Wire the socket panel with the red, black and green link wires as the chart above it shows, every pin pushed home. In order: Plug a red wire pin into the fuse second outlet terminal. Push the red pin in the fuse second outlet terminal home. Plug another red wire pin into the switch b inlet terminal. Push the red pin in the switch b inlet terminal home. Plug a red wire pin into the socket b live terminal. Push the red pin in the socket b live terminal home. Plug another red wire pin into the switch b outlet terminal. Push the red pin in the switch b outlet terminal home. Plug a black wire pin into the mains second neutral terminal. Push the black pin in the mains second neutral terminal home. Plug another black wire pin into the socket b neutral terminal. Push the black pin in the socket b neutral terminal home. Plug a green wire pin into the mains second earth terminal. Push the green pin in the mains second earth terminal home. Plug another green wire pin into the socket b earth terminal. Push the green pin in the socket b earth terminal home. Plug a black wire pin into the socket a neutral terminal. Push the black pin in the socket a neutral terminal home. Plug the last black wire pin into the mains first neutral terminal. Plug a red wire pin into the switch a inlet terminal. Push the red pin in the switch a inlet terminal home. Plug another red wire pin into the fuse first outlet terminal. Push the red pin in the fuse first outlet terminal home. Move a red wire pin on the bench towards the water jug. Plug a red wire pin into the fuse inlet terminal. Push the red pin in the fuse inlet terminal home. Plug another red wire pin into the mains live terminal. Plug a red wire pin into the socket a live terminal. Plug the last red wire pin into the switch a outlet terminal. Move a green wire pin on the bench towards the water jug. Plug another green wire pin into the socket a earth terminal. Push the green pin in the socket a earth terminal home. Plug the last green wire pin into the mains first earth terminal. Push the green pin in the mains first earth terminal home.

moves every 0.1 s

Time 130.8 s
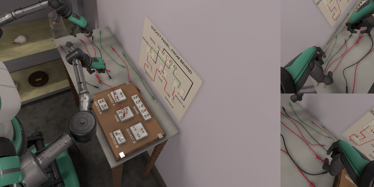C554 R459709428496600505579500562005t518532606i518562608m506543574r490540566l478540559e463667327 L433689475500600500400500492037t515489612i515418613m506456574r490460566l479461560e336661440

L499501502500500500500 B500532500
B500541500
B500544500
B500540500
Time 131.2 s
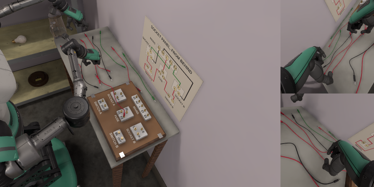C554 R451709441496600505579500562005t518532606i518562608m506543574r490540566l478540559e455667340 L426690489500600500400500492037t515489612i515418613m506456574r490460566l479461560e329661453

B500530500
B500516500
hold
hold
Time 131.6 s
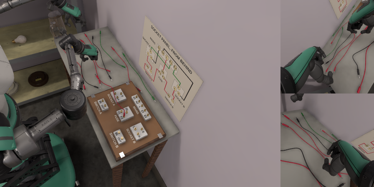C554 R447709449496600505579500562005t518532606i518562608m506543574r490540566l478540559e451667348 L422690496500600500400500492037t515489612i515418613m506456574r490460566l479461560e325661460

hold
hold
hold
L499500501
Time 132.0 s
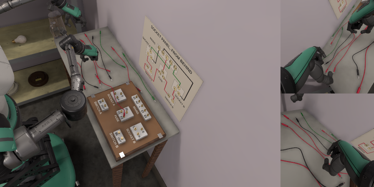C554 R447709448496600505579500562005t518532606i518562608m506543574r490540566l478540559e451667347 L422690495500600500400500492037t515489612i515418613m506456574r490460566l479461560e325661460

hold
hold
hold
hold
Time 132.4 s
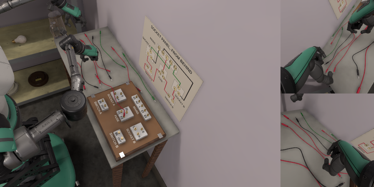C554 R447709448496600505579500562005t518532606i518562608m506543574r490540566l478540559e451667347 L422690495500600500400500492037t515489612i515418613m506456574r490460566l479461560e325661460

R501501496498501499500
R503502491496502498500
R506505485493503495500
R508507479490504494500
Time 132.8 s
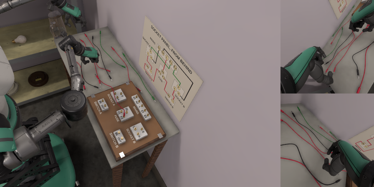C554 R449711443501600498581500559005t518532606i518562608m506543574r490540566l478540559e452666347 L422690495500600500400500492037t515489612i515418613m506456574r490460566l479461560e325661460

R510509474487506492500
R511510471486507491500
R511511473487506492500
R510511477488505493500
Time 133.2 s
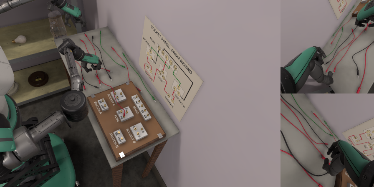C554 R454715432512597479586501551005t518532606i518562608m506543574r490540566l478540559e452666346 L422690495500600500400500492037t515489612i515418613m506456574r490460566l479461560e325661460

R506511484491503495500e499498501
R503510490494502497500
R502507495
R501504498
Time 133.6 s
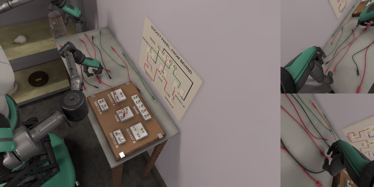C554 R456719428515595472587501549005t518532606i518562608m506543574r490540566l478540559e452666347 L422690495500600500400500492037t515489612i515418613m506456574r490460566l479461560e325661460

R500502499
hold
hold
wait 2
R501501500503499501500
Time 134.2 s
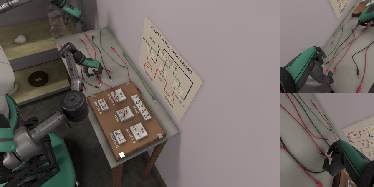C554 R456719427515595472587501549005t518532606i518562608m506543574r490540566l478540559e452666347 L422690495500600500400500492037t515489612i515418613m506456574r490460566l479461560e325661460

R502503500505498502500
R505505500508496504500
R506506500511495506500
R506507500510495506500
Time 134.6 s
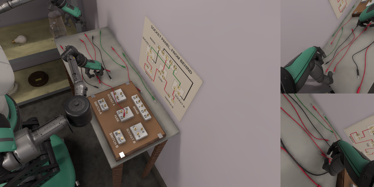C554 R458721428511598483584500554005t518532606i518562608m506543574r490540566l478540559e457668341 L422690495500600500400500492037t515489612i515418613m506456574r490460566l479461560e325661460

R504507500507496504500
R503507501504498502500
R502506501
R501505501
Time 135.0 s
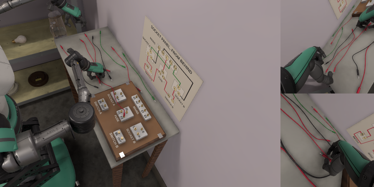C554 R459724429507599490582500557005t518532606i518562608m506543574r490540566l478540559e460671337 L422690495500600500400500492037t515489612i515418613m506456574r490460566l479461560e325661460

R501503500
hold
hold
hold
Rt500505500i501495500
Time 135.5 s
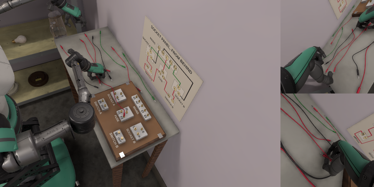C554 R459725429507599490583500557005t518532606i518562608m506543574r490540566l478540559e460671337 L422690495500600500400500492037t515489612i515418613m506456574r490460566l479461560e325661460

hold
Ri500495500
R500500500i500495500
Ri500495500
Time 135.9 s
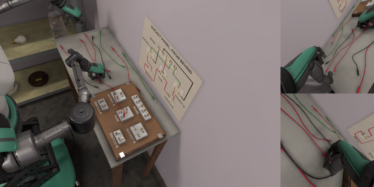C554 R459725429507599490583500556000t518537607i519556608m506543574r490540566l478540559e460671337 L422690495500600500400500492037t515489612i515418613m506456574r490460566l479461560e325661460

Rt500501500i501495500
Rt500502500i500501500
Rt500499500i500499500
Rt500502498i500496498m500500499r500500499
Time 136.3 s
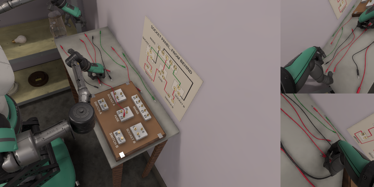C554 R459725429507599490583500556000t518538607i519554608m506543574r490540566l478540559e460671337 L422690495500600500400500492037t515489612i515418613m506456574r490460566l479461560e325661460

Rt500503498i501495498m500500497r500500497l501500498
Rm500500497
R500500500m500500497r500500497l501500497
Ri500496498m500500497r500500497
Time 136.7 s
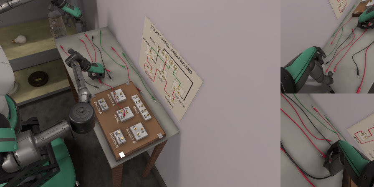C554 R459725429507599490583500556000t518538606i520552608m506543571r490540563l479540557e460671337 L422690495500600500400500492037t515489612i515418613m506456574r490460566l479461560e325661460

Rl500500498
Rm500501498r500501498l500501498
hold
Rr500501499
Rm500500499r500501499
hold
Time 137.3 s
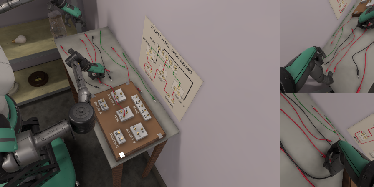C554 R459725429507599490583500556000t518538606i519552608m506544568r490541560l479541554e460671337 L422690495500600500400500492037t515489612i515418613m506456574r490460566l479461560e325661460

R500499500
R500497500m500500499r500500499l500500499
R498495498r500501498
R494494495t500501499i500499499r500500499
